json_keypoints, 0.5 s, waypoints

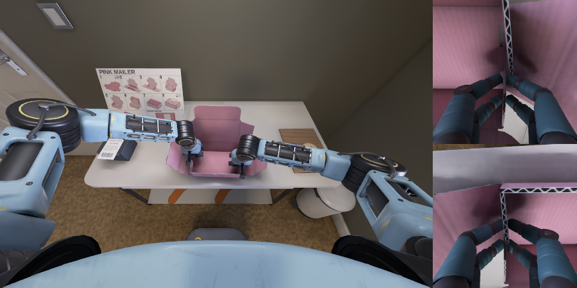R 443 -104 36, 28 -1 -96, 4 100 0, 0, tips 18 -4 128, 19 10 128, -19 6 129, -19 -7 129. L 488 106 42, 24 -1 -97, 4 100 0, 4, tips 18 9 131, 19 -11 131, -19 -11 131, -19 8 131. Base. Head 0 55. Camera 124 0 637, 57 0 -82, 0 -100 0
{"right": {"points": [409.4, -103.0, 150.7, 442.6, -113.7, 35.5, 443.3, -93.7, 35.5], "thumb": [18.3, -4.3, 128.5], "index": [18.6, 10.3, 128.4], "middle": [-18.6, 6.5, 129.2], "ring": [-18.6, -7.3, 128.9]}, "left": {"points": [459.1, 107.2, 158.1, 488.5, 117.9, 41.6, 487.6, 94.4, 41.6], "thumb": [18.4, 8.7, 130.9], "index": [18.6, -11.0, 131.0], "middle": [-18.6, -10.8, 131.2], "ring": [-18.6, 8.4, 131.2]}, "base": [0.0, 0.0, 0.000], "head": [0.000, 0.962]}

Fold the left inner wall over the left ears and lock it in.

{"right": {"points": [410.7, -103.9, 146.9, 443.3, -114.9, 31.5, 444.0, -95.0, 31.5], "thumb": [18.5, 0.7, 126.1], "index": [18.6, 1.8, 124.7], "middle": [-18.6, -4.9, 124.0], "ring": [-18.6, 4.2, 123.4]}, "left": {"points": [456.1, 113.2, 189.6, 485.9, 135.6, 73.2, 484.1, 88.7, 73.2], "thumb": [18.4, 24.2, 130.9], "index": [18.6, -23.8, 131.1], "middle": [-18.6, -23.7, 131.2], "ring": [-18.6, 24.2, 131.3]}, "base": [0.0, 0.1, 0.000], "head": [-0.003, 0.961]}
